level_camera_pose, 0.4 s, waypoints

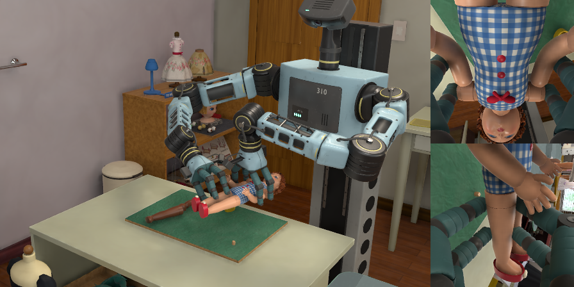R 23 618 1354, 53 50 -69, 21 -86 -47, 24, tips 18 -21 130, 19 19 131, -19 17 130, -19 -18 131. L 117 611 1393, 9 98 16, -57 -8 82, 95, tips 18 55 131, 19 -57 131, -19 -54 131, -19 52 131. Base. Camera 733, 1 32 95, 100 -2 0
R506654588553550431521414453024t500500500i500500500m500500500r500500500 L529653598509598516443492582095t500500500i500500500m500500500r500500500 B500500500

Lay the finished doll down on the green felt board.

R504653590553550431521414453045t500489500i500510500m500512500r500487500 L529653598509598516443492582080t500465499i501555493m501554492r501447491
